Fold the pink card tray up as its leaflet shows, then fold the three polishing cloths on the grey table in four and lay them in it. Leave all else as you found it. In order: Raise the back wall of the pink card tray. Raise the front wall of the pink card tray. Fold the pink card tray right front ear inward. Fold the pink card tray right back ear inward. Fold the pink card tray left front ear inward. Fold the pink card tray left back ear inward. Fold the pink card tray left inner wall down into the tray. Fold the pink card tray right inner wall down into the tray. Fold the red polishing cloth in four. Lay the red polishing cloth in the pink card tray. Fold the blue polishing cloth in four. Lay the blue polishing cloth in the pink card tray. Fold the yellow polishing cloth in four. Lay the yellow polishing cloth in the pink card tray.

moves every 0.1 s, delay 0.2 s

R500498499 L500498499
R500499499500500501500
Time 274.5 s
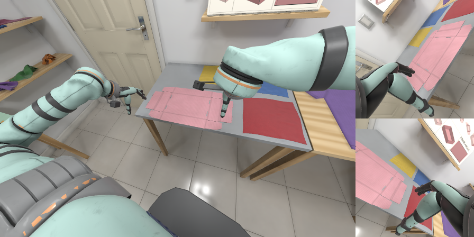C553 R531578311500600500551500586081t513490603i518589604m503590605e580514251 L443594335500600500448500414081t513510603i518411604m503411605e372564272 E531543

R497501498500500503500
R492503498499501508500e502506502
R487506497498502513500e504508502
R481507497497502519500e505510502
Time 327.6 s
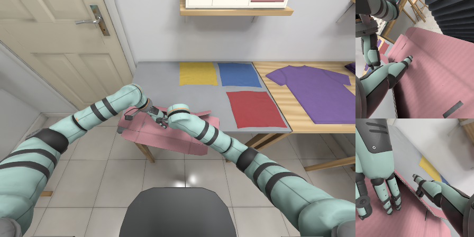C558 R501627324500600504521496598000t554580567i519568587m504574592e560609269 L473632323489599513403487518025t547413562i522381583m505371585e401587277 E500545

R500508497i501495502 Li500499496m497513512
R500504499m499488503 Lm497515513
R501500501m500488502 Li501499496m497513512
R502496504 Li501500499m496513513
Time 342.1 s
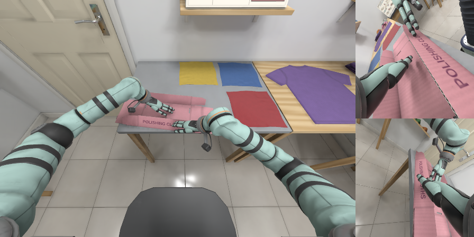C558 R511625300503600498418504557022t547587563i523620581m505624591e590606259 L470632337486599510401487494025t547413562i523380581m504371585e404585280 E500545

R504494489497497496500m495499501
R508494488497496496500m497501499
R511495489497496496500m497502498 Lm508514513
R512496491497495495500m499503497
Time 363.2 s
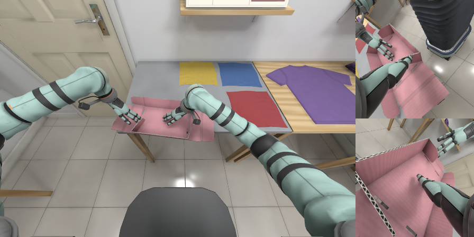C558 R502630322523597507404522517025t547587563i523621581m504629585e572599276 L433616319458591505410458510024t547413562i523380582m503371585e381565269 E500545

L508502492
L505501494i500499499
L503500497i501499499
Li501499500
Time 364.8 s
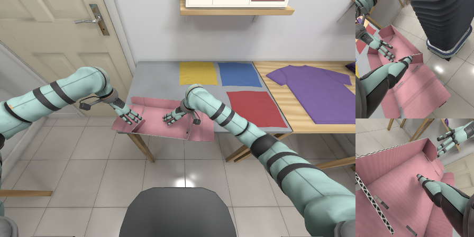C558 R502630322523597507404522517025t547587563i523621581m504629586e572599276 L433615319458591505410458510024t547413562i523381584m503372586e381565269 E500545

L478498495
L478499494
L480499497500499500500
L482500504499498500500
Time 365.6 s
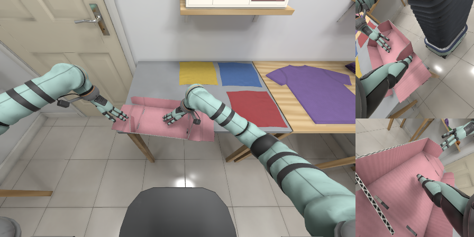C558 R502630322523597507404522517025t547587563i523621581m504629585e572599276 L415615322459591502409459506025t547413562i523379581m504372586e375562262 E500545

L493500539500495499500
L493500540501495500500
Rm504490509 L494500539501494500500
L494501537501494500500
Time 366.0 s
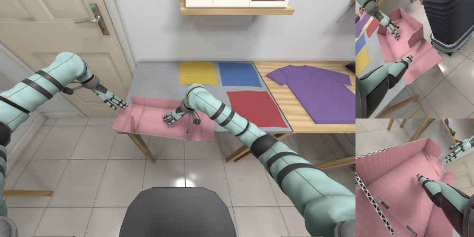C558 R502630322523597507404522517025t547587563i523621581m504629585e572599276 L411615339462592499408462499025t547413562i523380582m504372586e383565271 E500545

Rm504489510 L495502535501494500500
Rm504488511 L498503529502494500500
L504504518
L509505508501499501500
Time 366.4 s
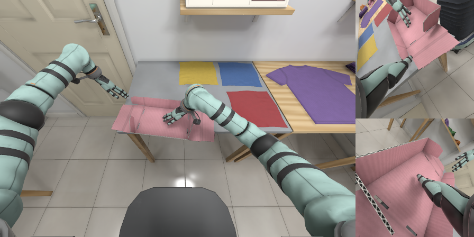C558 R502630321523597507404522517025t547587563i523621581m504629585e572599276 L408617354463593495408463491025t547413562i523380582m504372586e397565284 E500545

L515506503
Rm504488511 L519507500
L519507497
L517505496
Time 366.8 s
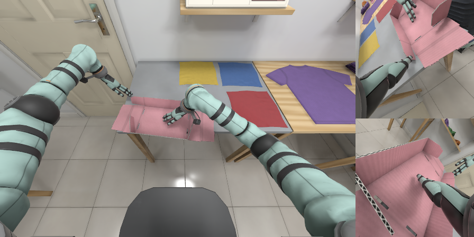C558 R502630321523597507404522517025t547587563i523621581m504629585e572599276 L413620358463593495408463488025t547413562i523380582m504372586e405565288 E500545

Rm504487511 L513503496
L508502497
hold
Rm505489511
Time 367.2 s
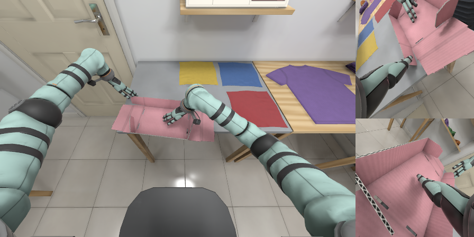C558 R502630321523597507404522517025t547587563i523621581m504629585e572599276 L419623357463593495408462488025t547413562i523380582m504372586e405568287 E500545

L501498499
hold
Rm504487513 L501498498
Rm504487512 L500498496
L499497492500501501500
Rm504487512 L498495488500503502500
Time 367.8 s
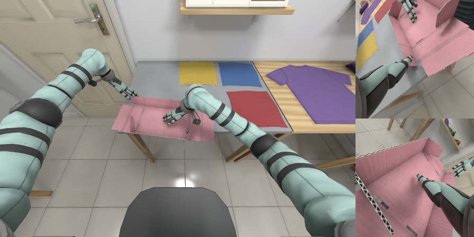C558 R502630321523597507404522517025t547587563i523621581m504629585e572599276 L420623357463593495408462488025t547413562i523380582m504372586e404568287 E500545

L498493484500504503500
L498492483499505504500
L499491482499506504500
L505490482499508505500i500500499
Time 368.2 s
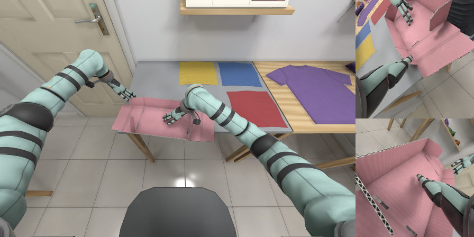C558 R502630321523597507404522517025t547587563i523621581m504629586e572599276 L419621352460592497409460491025t547413562i522380582m504372586e399568284 E500545

L510490483499508505500
L512491484500507504500i501499499
L513492485500506503500i501500501
L514493485499506501500i501500501
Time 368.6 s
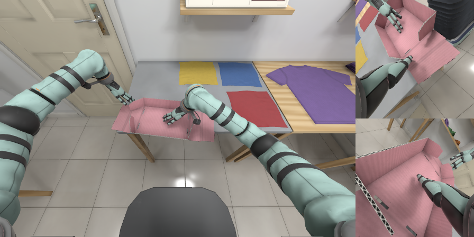C558 R502630321523597507404522517025t547587563i523621581m504629586e572599276 L420617345453588501412453501024t547413562i522380582m504372586e393566280 E500545

L515493486499505501500i502500500
L517495487
L518497489m500500501
L519498491i499499499
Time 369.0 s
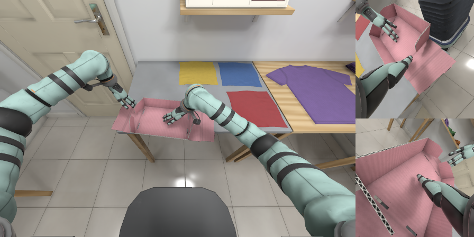C558 R502630322523597507404522517025t547587563i523621581m504629586e572599276 L426615339450587506414450509024t547413562i522380582m503372586e391565279 E500545

L519499495500500498500i499500500m501499499
L519502500499500497500i499500500
L518504504499500496500m501499499
L516505506500500496500m500498498
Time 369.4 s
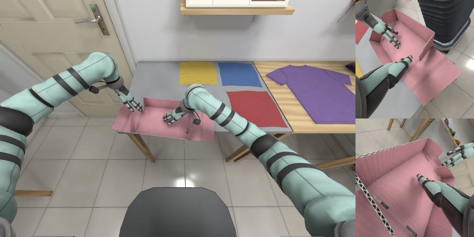C558 R502630322523597507404522517025t547587563i523621581m504629586e572599276 L434614335451587506414450509024t547413562i523379581m503373588e392565280 E500545

L512505507500500497500m500498498
L508503505500500498500m499498498
L505501503m499499498
L502500501500500499500m499499498
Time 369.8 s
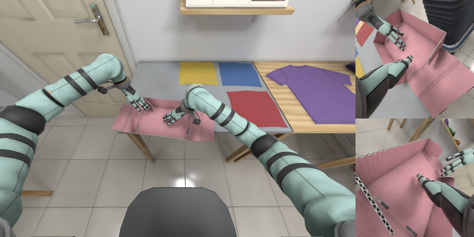C558 R502630322523597507404522517025t547587563i523621581m504629586e572599276 L440617338455589505411455510025t547413562i522380581m504371586e397568282 E500545

Lm499500499
hold
Lm499498497
hold
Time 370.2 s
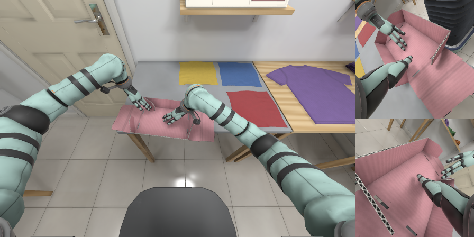C558 R502630322523597507404522517025t547587563i523621581m504629585e572599276 L441618339457590505411456510025t547413562i522380581m504372587e398568283 E500545

Lm499497496
L499498498m499497495
L497497497m499497495
L494496494500500501500m500497495
L491496492m500497494
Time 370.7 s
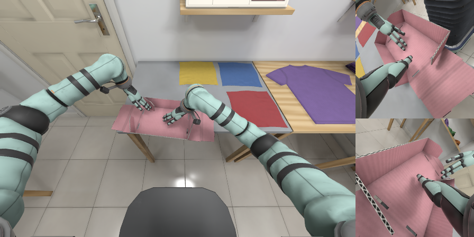C558 R502630322523597507404522517025t547587563i523621581m504629585e572599276 L441618338457590505411456510024t547413562i522380581m503372587e397568283 E500545

L486495493m500497494
L482495495m500497495
L480496498500500499500m500498497
L480497501
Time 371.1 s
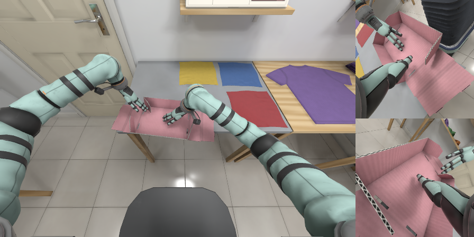C558 R502630322523597507404522517025t547587563i523621581m504629585e572599276 L437616336456590505411456510025t547413562i522380581m504371586e393567280 E500545

L481499506500500497500m500499498
L483502511499500495500
L483504511499499494500m500499498
L482505506500497493500
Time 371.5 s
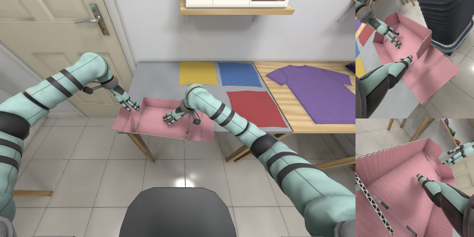C558 R502630322523597507404522517025t547587563i523621581m504629585e572599276 L428615337459591505410458510025t547413562i522380581m504372587e389566277 E500545

L478506496500495491500
L474505485500494489500
Rm504487513 L473506478500494489500
L474507475500493488500
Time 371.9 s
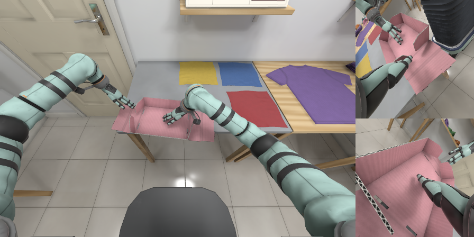C558 R502630321523597507404522517025t547587563i523621581m504629585e572599276 L420618339470595502405469507024t547413562i522380581m504373588e387568274 E500545

L477508476500493487500
Rm504488512 L479509479500493487500
Rm504489511 L481510481501493487500
Rm504488512 L482511481502493487500
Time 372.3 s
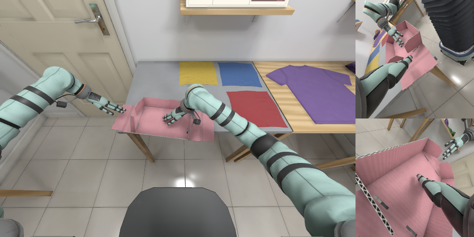C558 R502630322523597507404522517025t547587563i523621581m504629586e572599276 L409622329488599500401488497024t547413562i522379581m504373588e377570260 E500545

Rm504489511 L483512482502493487500
L485513482501493487500
L487512484501494489500
Rm504489510 L490510487501495491500
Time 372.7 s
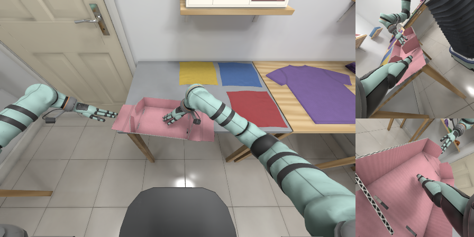C558 R502630322523597507404522517025t547587563i523621581m504628587e572599276 L401627321508600503401508486024t547413562i522379581m504373588e371574248 E500545

L494507491501496493500
Rm504489509 L498504494501498496500
Rm504490509 L499502497500499498500
Rm504490508
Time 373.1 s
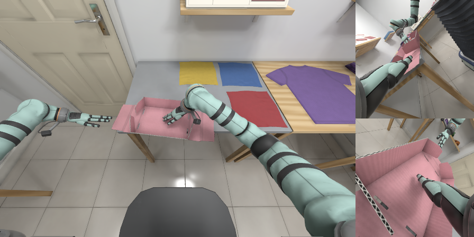C558 R502630322523597507404521517025t547587563i523621581m504628587e572599276 L397632316522597506405523478024t547413562i522379581m504373588e370578241 E500545

Rm504490508
Rm504491507
Rm504492506 Lm500498498
Rm505493505 Lt508504502i499501501
Rm505493505 Lt523524512i498504504m500503501
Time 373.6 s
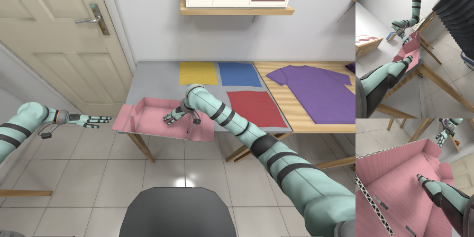C558 R502629322523597507404521517024t547587563i523621581m504627588e572599276 L397633315524597506406525477024t547413562i522379581m504373588e370579240 E500545

Rm504492506 Lt522554526i497507506m500510504
Lt497579533i496509507m500515504
Rm504490508 Lt459588521m500512500
Rm504491508 Lt444569503m500507499
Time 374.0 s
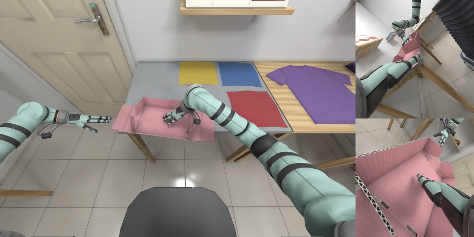C558 R502630322524597507404522517026t547587563i523621581m504629584e572599276 L396633315524597506406525477042t567434574i521383585m504377590e370578240 E500545

Rm504491509 Lt460537494
Lt480518491
Rm504491510 Lt493508494
Lt498505496
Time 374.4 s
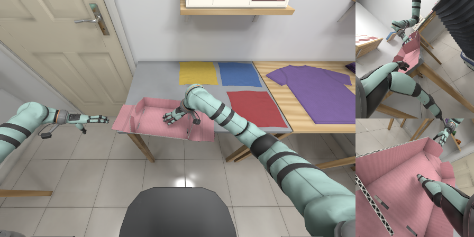C558 R502630322524597507404523517025t547587563i523621581m504629583e572599276 L397633315524597506406525477081t520523595i518390590m504389591e370578240 E500545

Rm504491510 Lt498502498
Rm504490510 L501499500t499501499
Rm504490511 L501500501t499500499
L500502502
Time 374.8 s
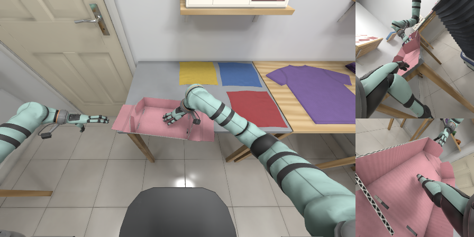C558 R502630322524597507404523517026t547587563i523621581m504629583e572599276 L396633315524597506406525477081t514531590i518390590m504389591e370578240 E500545

L500504503501500499500
Rm504489511 L500507505501500497500
L500508507501500497500
Rm503489512 L501510507501500497500
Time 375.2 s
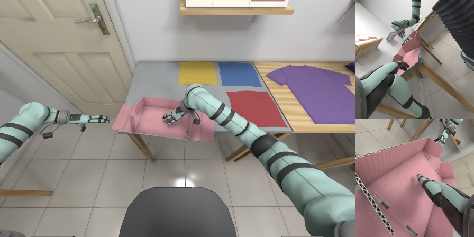C558 R502630322524597507404522517026t547587563i523621581m504629584e572599276 L396634316525597506406526477081t513531589i518390590m504389591e371580241 E500545

L502511506501500497500e514518511
L502512504501500497500e516520509
Rm503488512e494500501 L503513503501500497500e513516508
Rm503487512 L505512501501499497500
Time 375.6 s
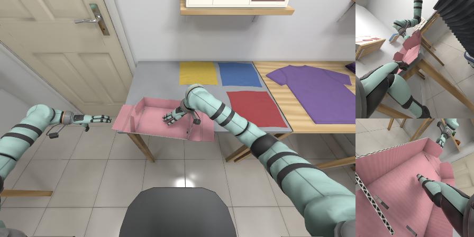C558 R502630322523597507404522517026t547587563i523621581m504629585e572599276 L397639319530595507408531478081t513531589i518390590m504389591e376586246 E500545

L507511500501500497500
L510508499500500498500
Rm504489510 L512505499500500499500
Rm504491509 L513502499
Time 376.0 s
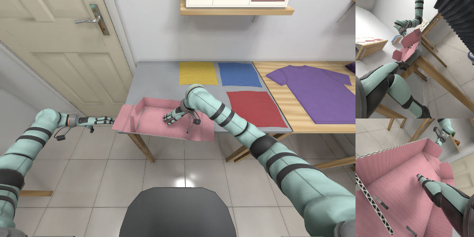C558 R502630322523597507404522517025t547587563i523621581m503628586e571600276 L398645320535593509409537478081t513531589i518390590m504389591e380591248 E500545

L515501499
Rm504491509 L512498499
Rm504490509 L506494499
L502490499
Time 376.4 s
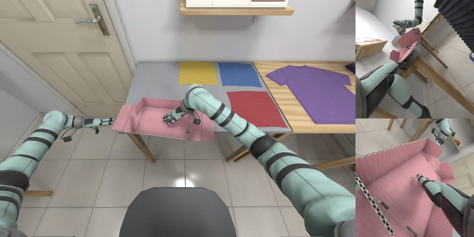C558 R502630322523597507404522517025t547587563i523621581m504629586e571600276 L404647320536593509410537478081t513531589i518390590m504389591e381594247 E500545

L501485499
L501481500
L502480501500501500500
L503481502500502499500m500499500
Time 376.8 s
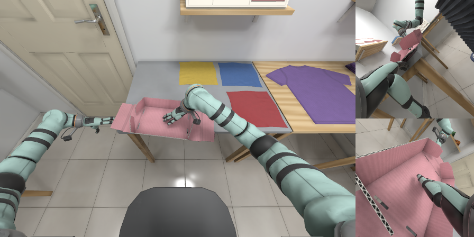C558 R502630322523597507404522517025t547587563i523621581m504629585e572600276 L406643320536593509410537478081t513531589i518390590m503390591e380592245 E500545

Rm504490510 L503481504500503499500
L504481505500504500500
L506481504500504500500m500498499
L507481504501504500500
